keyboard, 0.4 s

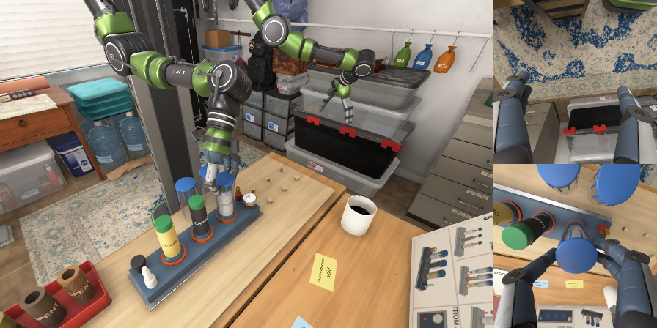R -61 369 430, 1 100 1, 39 -1 92, 47, tips 0 -31 145, 12 33 146, -12 33 146. L 389 413 940, 0 100 0, -55 0 84, 126, tips 0 75 145, 12 -74 147, -12 -74 147. Base. Camera 1383, 0 59 81, 100 1 0

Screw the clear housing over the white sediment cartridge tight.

R> a1 w1 e38 x15 thumb 0 -12 5 index 0 11 4 middle 0 11 4
